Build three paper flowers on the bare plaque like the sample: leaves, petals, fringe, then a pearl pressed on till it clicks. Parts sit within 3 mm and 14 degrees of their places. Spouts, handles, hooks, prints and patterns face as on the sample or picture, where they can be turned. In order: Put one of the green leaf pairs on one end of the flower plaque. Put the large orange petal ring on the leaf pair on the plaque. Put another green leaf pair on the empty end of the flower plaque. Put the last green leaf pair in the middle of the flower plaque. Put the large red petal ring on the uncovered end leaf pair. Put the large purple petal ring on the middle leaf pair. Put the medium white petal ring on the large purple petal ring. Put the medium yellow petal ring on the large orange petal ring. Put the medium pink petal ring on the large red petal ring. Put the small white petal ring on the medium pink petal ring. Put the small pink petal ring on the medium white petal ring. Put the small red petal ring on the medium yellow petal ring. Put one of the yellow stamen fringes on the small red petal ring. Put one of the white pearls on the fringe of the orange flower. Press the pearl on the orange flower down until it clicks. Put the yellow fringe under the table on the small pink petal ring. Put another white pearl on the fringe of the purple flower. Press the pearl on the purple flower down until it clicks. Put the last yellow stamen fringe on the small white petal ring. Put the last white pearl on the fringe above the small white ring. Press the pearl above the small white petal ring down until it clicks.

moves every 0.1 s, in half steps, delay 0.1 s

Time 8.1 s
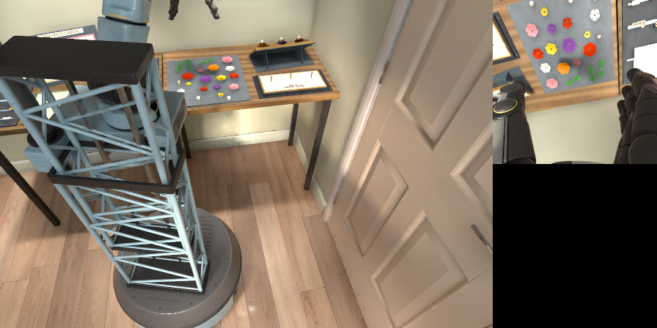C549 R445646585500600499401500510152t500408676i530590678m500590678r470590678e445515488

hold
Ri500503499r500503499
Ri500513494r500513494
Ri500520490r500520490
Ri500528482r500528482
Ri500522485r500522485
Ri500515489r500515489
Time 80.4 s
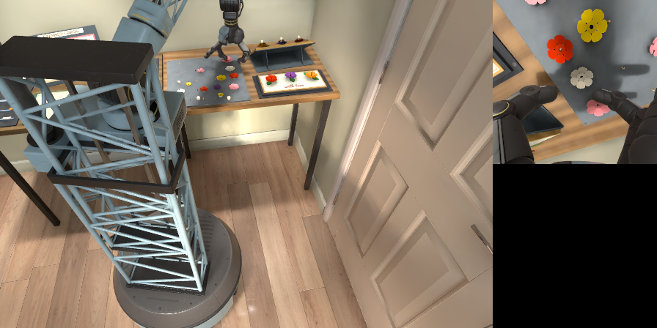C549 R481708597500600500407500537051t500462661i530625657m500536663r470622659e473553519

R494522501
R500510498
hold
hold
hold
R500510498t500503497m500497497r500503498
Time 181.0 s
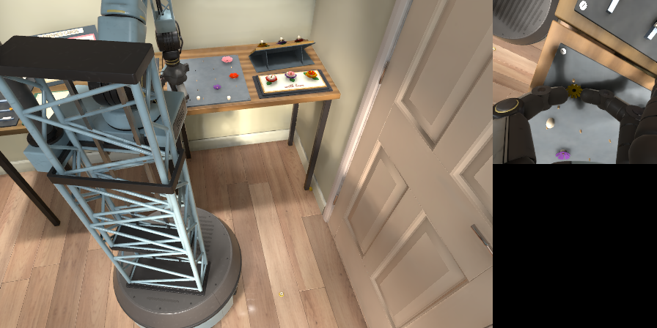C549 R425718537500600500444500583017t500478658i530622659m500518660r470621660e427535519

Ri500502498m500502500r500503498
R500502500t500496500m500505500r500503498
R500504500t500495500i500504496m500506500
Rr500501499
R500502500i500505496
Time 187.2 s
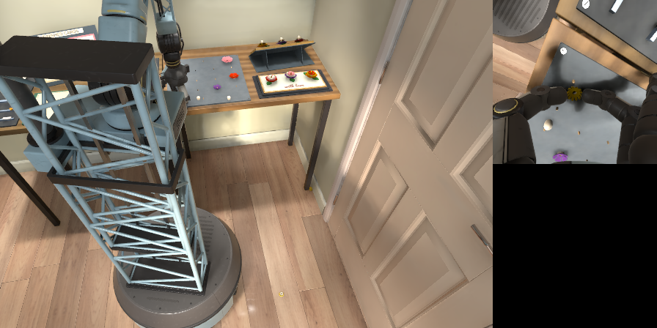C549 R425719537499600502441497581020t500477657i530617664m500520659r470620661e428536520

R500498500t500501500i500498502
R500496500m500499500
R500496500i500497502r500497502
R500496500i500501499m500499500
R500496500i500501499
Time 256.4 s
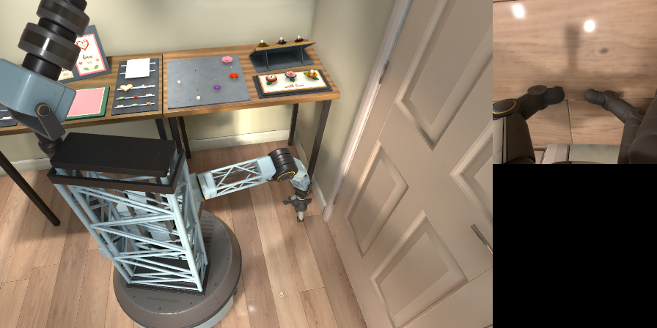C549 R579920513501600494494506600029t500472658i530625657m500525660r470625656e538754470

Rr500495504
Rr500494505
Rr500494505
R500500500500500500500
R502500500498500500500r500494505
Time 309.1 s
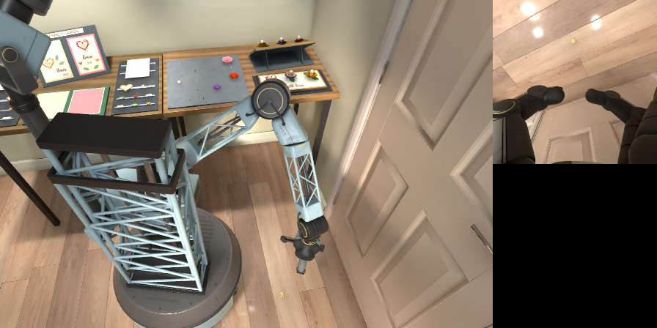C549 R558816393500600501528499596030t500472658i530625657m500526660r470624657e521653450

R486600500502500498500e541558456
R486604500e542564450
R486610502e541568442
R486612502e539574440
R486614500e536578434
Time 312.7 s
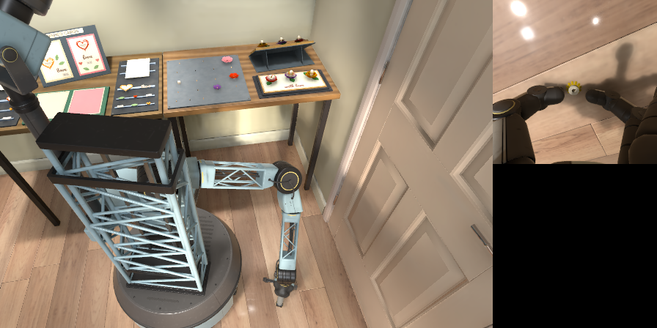C549 R546920395501600504528496596030t500472658i530625657m500526660r470624657e539752453

R500504500
R500506500
R500506500
R500506500
R500506500
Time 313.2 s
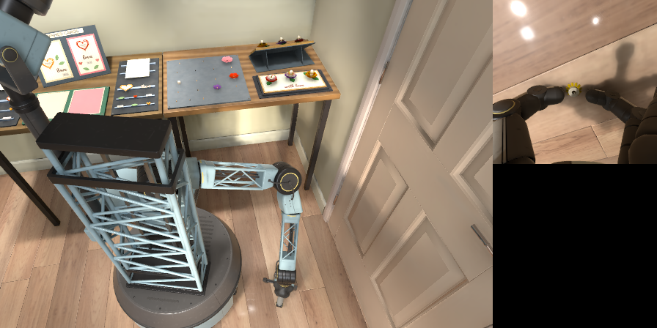C549 R546921395501600504528496596030t500472658i530625657m500526660r470624657e539753452

R500508500
R500508500
R500500500
hold
hold
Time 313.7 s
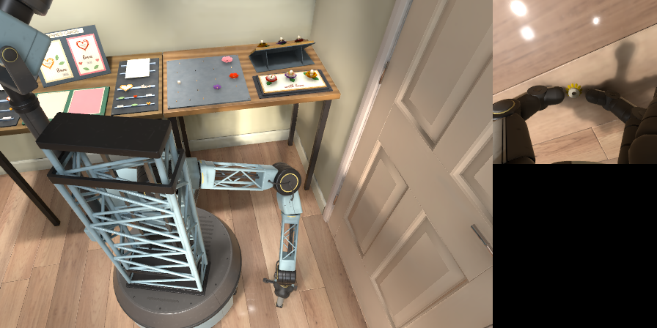C549 R546922395501600504528496596030t500472657i530625657m500526660r470624657e539754452

hold
Rt500499500
hold
R498500500t500502500m500499500
R498498502501500494500t500504501m500496500e494508517
R496496502499502488500t500502500i500498502m500497499r500499500e480530552
R498494500498502486500i500495504m500497499r500497503e462554584
R504494500498500486500i500500499m500499500r500501499e464552572
R504498500t500499500i500501499
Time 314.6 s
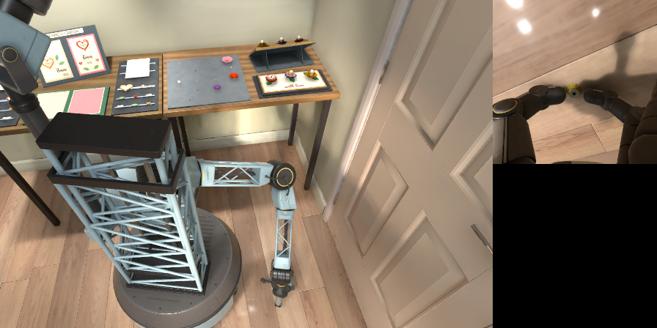C549 R546921395509600503529495596025t500474658i530622660m500523659r470621660e535760462

Rt500501500i500500501m500498500r500501499
Ri500502499m500500501r500501499
Rt500501500m500499500
Rt500502499i500498501m500498499r500497502
Rt500500501i500501499m500499500r500501499
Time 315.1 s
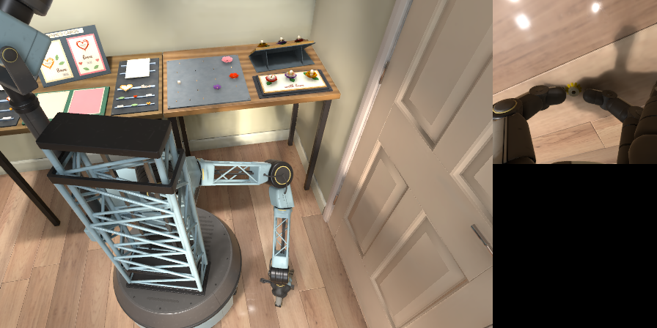C549 R546921395511599503528494596024t500475658i530624658m500522660r470624658e532763466

R500498500502510500500t500501499i500499500m500497499r500498502e500500500
R502498498502522500500t500501501i500505496m500501501r500503498e498502504
R500498498500528496500t500501500
R500500500499530494500i500503497
R500500502497532494500i500504496
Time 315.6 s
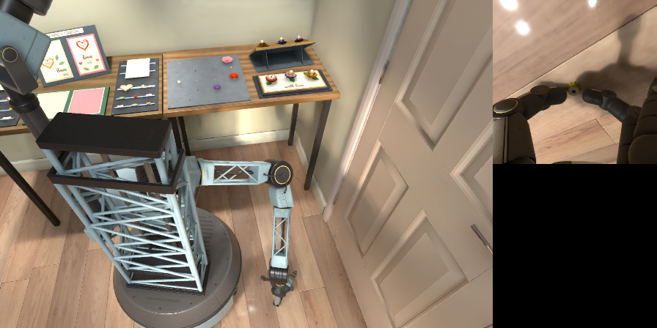C549 R546921395513599501544493590022t500476658i530622660m500521660r470624658e532763467

R500500502495532493500i500504496
R498500500495530491500i500505496e506482501
R498500500495524493500
R498500502496514496500
hold
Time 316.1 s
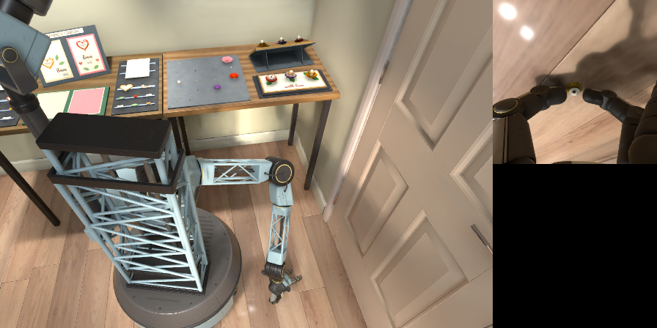C549 R546921394518598494564493576022t500476658i530623658m500522660r470624658e533760467

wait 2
Rt500503500m500497500
Rt500505500m500495500
Rm500495500
R498500498t500504500m500495500
Rt500503500m500495500
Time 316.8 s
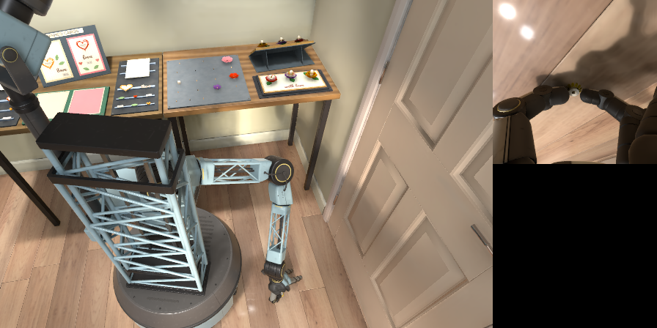C549 R546921395519598493566493575015t500480658i530625657m500518660r470624658e533760468

R500500500t500503500m500495500
Rt500499499i500499500m500499499
Rt500500499i500496503m500498498r500498501
Ri500493506r500496503
Rt500502499m500496499r500496503
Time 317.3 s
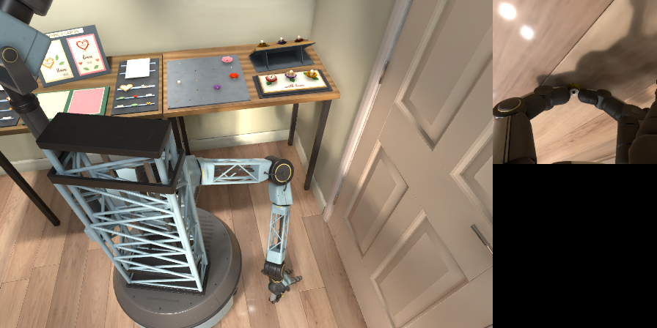C549 R546921395519598493566493575010t500481658i530622659m500514660r470621660e533760468

Ri500493505r500499501
R500496500i500493505m500497499r500501499
R500494500i500494504
R500492500t500502499i500496503e504490496
R500490500r500498501
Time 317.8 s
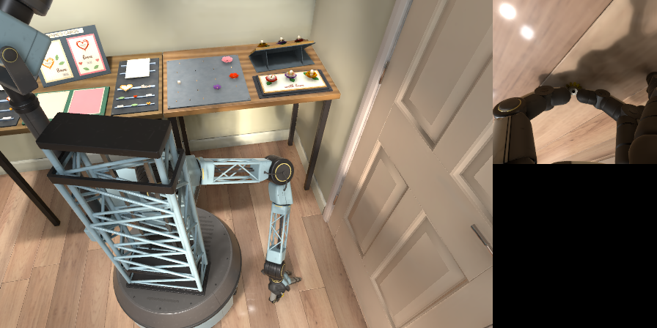C549 R546920395519598493566493575007t500482657i530613666m500512659r470616664e533760468

R500486500m500498500r500496503
R500486500t500501500m500498500r500496503
R500488500t500501501i500514489m500500501r500510492
Rt500504501m500497501
Rt500505501m500496501
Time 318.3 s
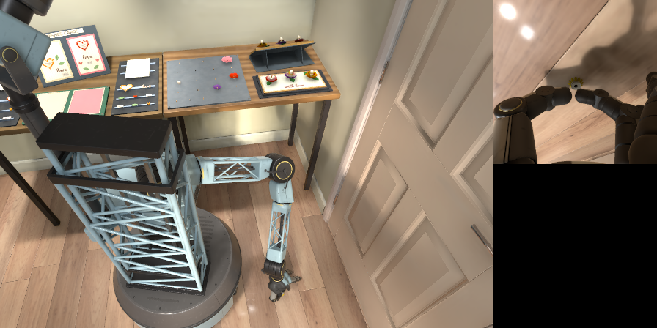C549 R546917395519598493566493575004t500483657i530617663m500511659r470618663e534757469

Rt500501500m500503500
Rt500495500i500501499m500508500
Rt500491500m500512500r500501499
Rt500491500m500510500
R500502500
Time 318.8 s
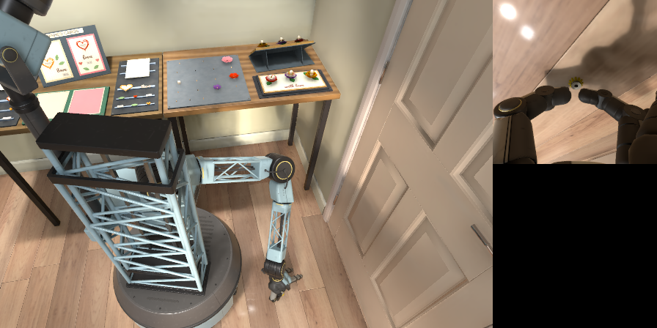C549 R546917395519598493566493575013t500481658i530624657m500517660r470624657e534757469

hold
R500502500
R500502500
hold
hold
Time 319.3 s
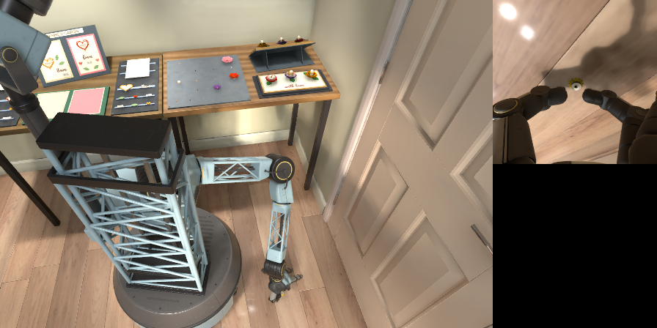C549 R546918395519598493566493575021t500477658i530624657m500522660r470625657e534757469

R504504502498500502500
R506508505
R504510504
R500512502
R500510500
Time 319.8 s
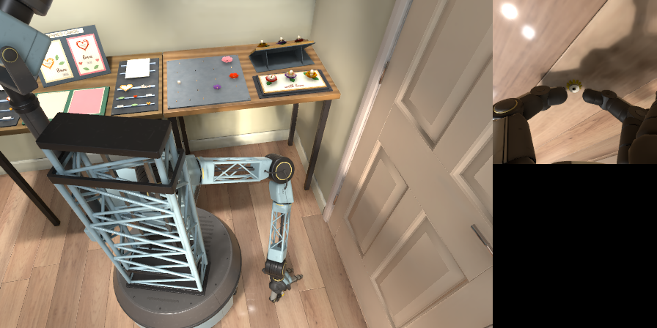C549 R547919395518598492566494575021t500477658i530624657m500522660r470625657e533758469

R500506500
hold
R500502500
hold
hold
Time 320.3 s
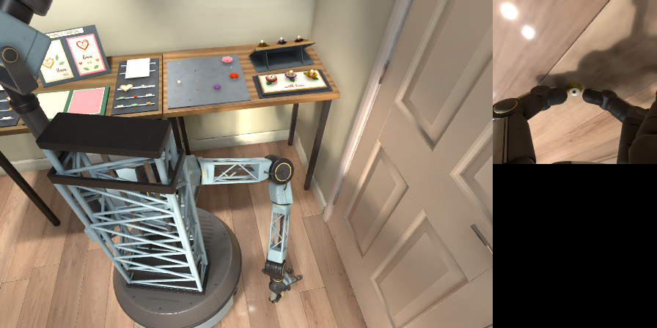C549 R547921395518598492566494575021t500477658i530624657m500522660r470625657e533759469

hold
Rt500505500m500497500
R500498500t500506500m500495500
hold
Rt500504500m500495500
Rt500503500m500495500
Rt500503500m500495500
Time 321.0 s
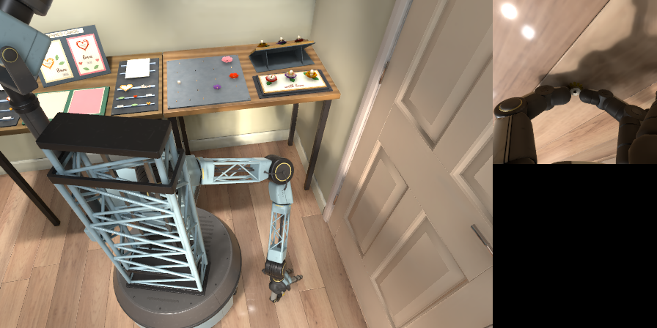C549 R547921395518598492566494575011t500482658i530624657m500517660r470625657e533759469

Rt500499499i500499501m500499499r500499501
Rt500499499i500495504m500499498r500495504
Rt500502499i500494505m500497498r500493506
Ri500493506r500493506
Ri500494505r500492506
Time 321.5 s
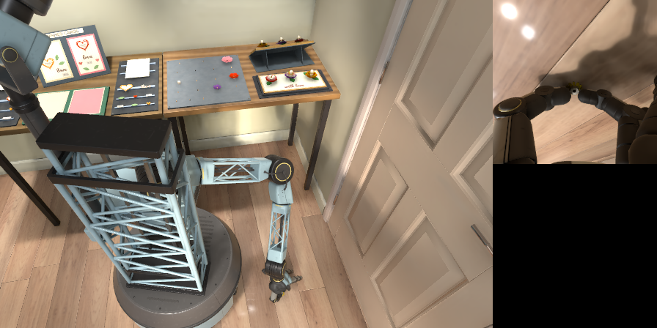C549 R547921395518598492566494575008t500482658i530620661m500514659r470620661e533759469

Ri500493505m500498500r500495504
Ri500494504
Rr500497502
Rr500498501
Ri500498501m500498499
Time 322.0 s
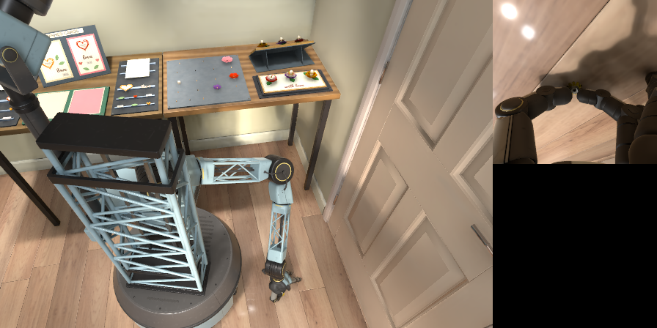C549 R547921395518598492566494575006t500484658i530612666m500513660r470613667e533759469

Rr500498501
hold
Ri500499501
Rm500498500
hold
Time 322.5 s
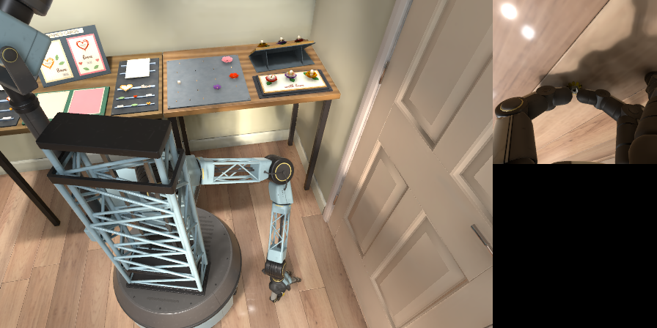C549 R547921395518598492566494575005t500484658i530611667m500513659r470611668e533759469

Rt500502499
hold
hold
hold
hold
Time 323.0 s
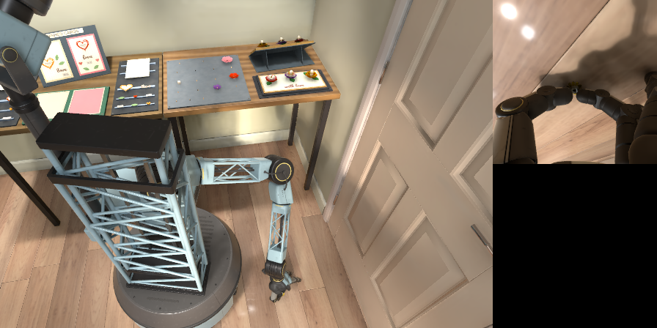C549 R547921395518598492566494575004t500485657i530611667m500512660r470611668e533759469

hold
hold
Rm500498499
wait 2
Rt500501500m500499500
Rt500499500i500499500m500501500
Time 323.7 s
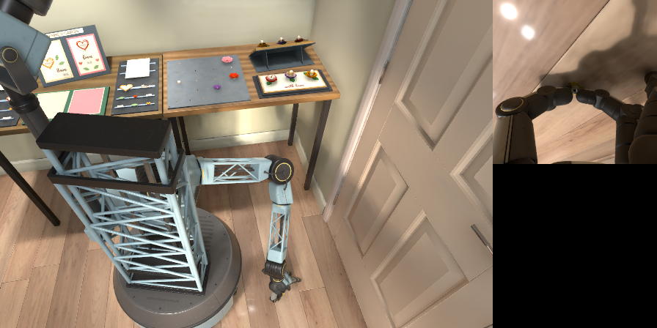C549 R547921395518598492566494575003t500485657i530611667m500511659r470611668e533759469

R500502500502500498500i500499500
Rt500498500i500501500m500503501
Rt500498500i500501500m500503501
Rt500499500
Rm500503501
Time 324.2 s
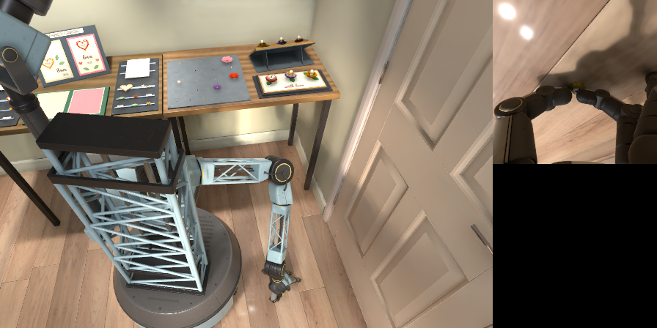C549 R547921395519598493566493575006t500483657i530612667m500512659r470611668e533760468

hold
Rm500503501
hold
Rm500503502
R500498502
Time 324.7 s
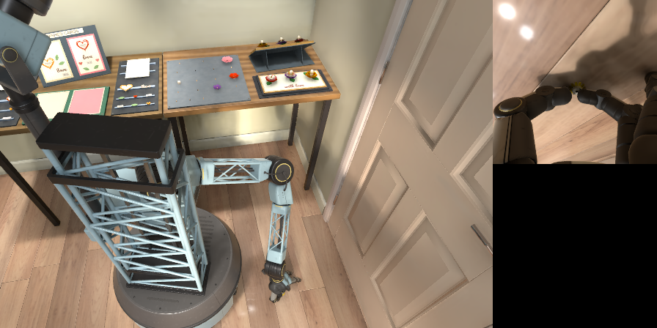C549 R547921395519598493566493575007t500483657i530612667m500514659r470611668e533760468

hold
R500496500
R500496500
R500494500
R500494500m500499500
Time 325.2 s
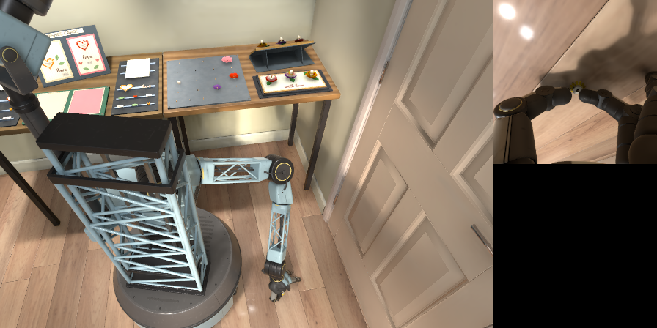C549 R547920396519598493566493575009t500483657i530612667m500516661r470611668e533759469

R500494500i500505496m500499499r500506496
R500496500i500509493r500510493
Rt500499501i500510492r500511492
Ri500508494r500508493
Ri500505496r500505496
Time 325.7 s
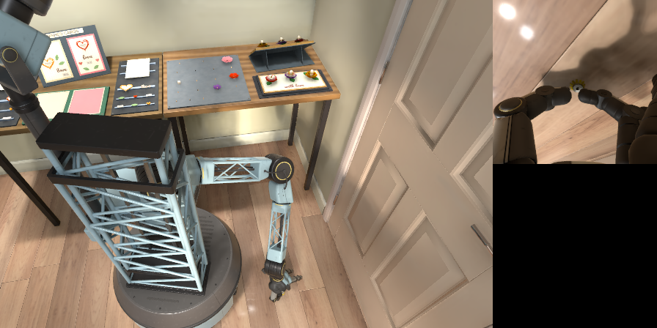C549 R546919395519598493566493575009t500483657i530620660m500515660r470620661e533758469

Rr500503497
Ri500501499
hold
R500496500500500502500r500504496
R502486498503500508500r500505496e509480489
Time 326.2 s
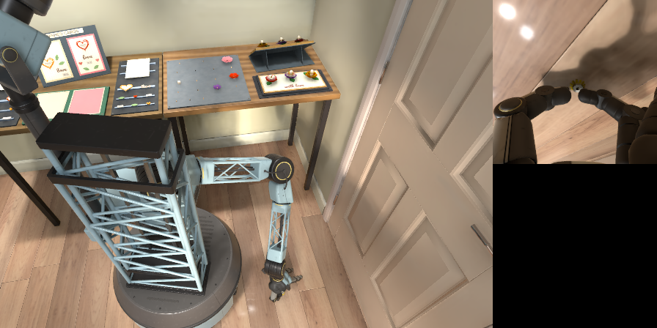C549 R546919395519598493566493575009t500482658i530624657m500515660r470620661e533758469

R502472498507502513500e514468485
R502462498508508517500e524448468
R502458498508514517500r500501499e532428449
R504460496508522517500e531428441
R502468498506524515500e524440444
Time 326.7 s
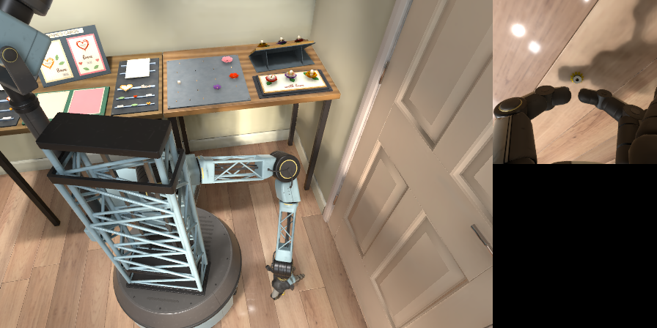C549 R547910395506600498572497570009t500482658i530624657m500515660r470625657e538748463

R502482498503516510500e514464463
R500494498502506504500e506486485
hold
hold
R500498500m500501501
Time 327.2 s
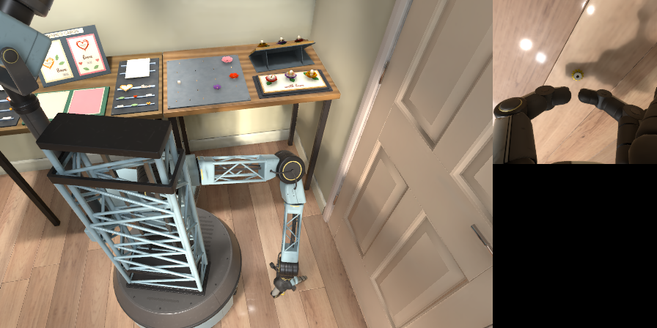C549 R547907395500600500578500562009t500482658i530624657m500515660r470625657e541739455

Rt500491508m500509508
Rt500471519m500532519
Rt500443521m500551520
Rt500436511m500559510
Rm500542501
Rm500527496
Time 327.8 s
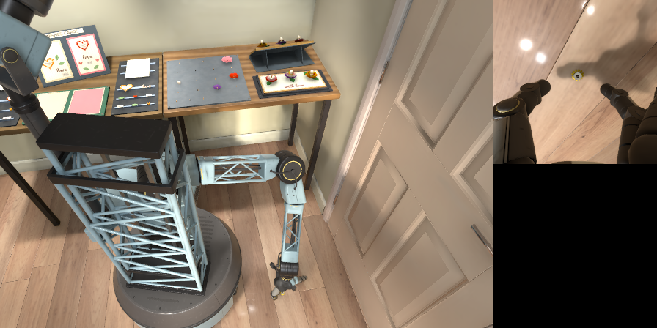C549 R547907395500600500578500562104t500436681i530624657m500563682r470625657e541739455

Rt500487496
Rt500494498
R502500502t500498499m500499500
R503500506t500504499m500494500
R505500511500502500500t500508500m500491500
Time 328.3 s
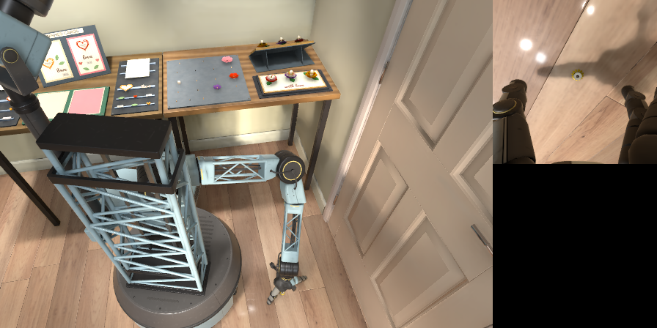C549 R547907395500600500578500562152t500408676i530624657m500589678r470625657e541739455

Rt500509499m500490499
R502500502498504498500t500510499m500490499
R500500500498504498500t500509500m500490500
R500500502498506498500t500508500m500490500
R500500500496506498500t500507500m500489500
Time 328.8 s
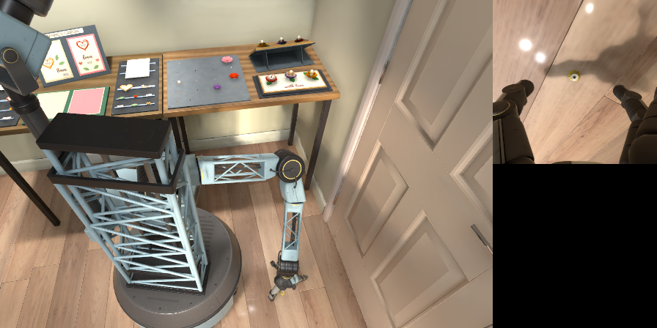C549 R548907397501600499580500560129t500422676i530624657m500574678r470625657e541739457

R500500500496506498500t500507500m500488500
R498502500496508498500t500507499m500488500
R500502502494510495500t500507499m500489500
R500502502494510495500t500508499m500489500
R498500500494510497500t500509500m500489500
